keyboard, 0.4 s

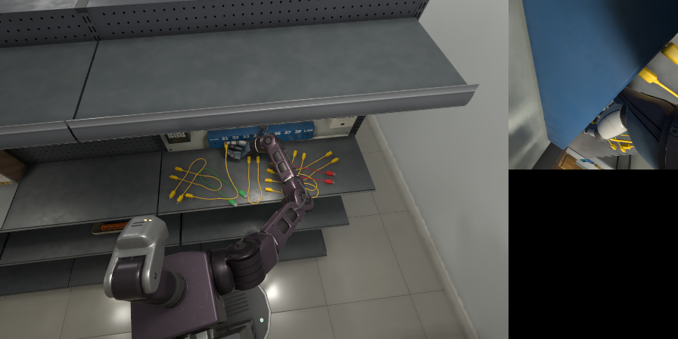R -117 869 623, -98 -12 17, -12 99 2, 7, tips 12 28 105, 18 48 107, 0 47 106, -10 43 101, -23 40 91. Base. Camera 2001, -1 87 50, 100 1 0

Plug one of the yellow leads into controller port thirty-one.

> f2 s1 z18 thumb -5 -48 21 index 2 39 12 middle 0 26 6 ring -1 15 3 little 0 20 1
